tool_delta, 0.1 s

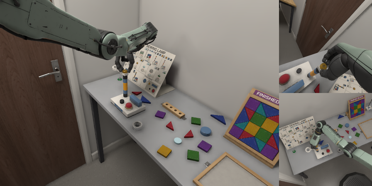R -74 481 992, -2 100 1, -93 -3 36, 28, tips 19 32 149, 30 80 150, 8 79 150, -13 48 79. Base. Camera 704, 1 54 84, 100 -2 0

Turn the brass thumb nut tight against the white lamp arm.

R500500500501501502495t500504500i500497500m500495499r500500500 B500500500
